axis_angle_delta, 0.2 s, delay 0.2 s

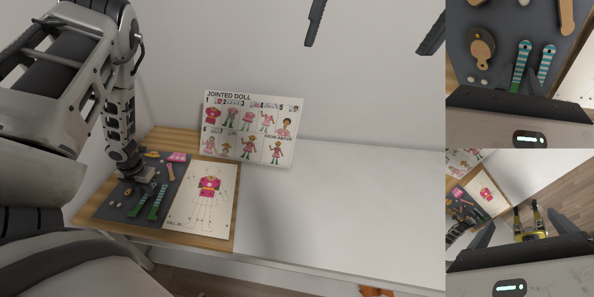R 404 4 1285, 0 0 -100, 0 -100 0, 110. L 268 448 814, 0 0 -100, 28 -96 0, 30. Base. Head 29 41. Camera 114 41 1310, 66 37 -65, 49 -87 0

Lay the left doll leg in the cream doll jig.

right position: 0.0 0.0 0.0
left position: 0.0 0.0 -1.0; rotation: 0.41 -0.90 -0.17 0.1
base: 0.0 0.0 0.0
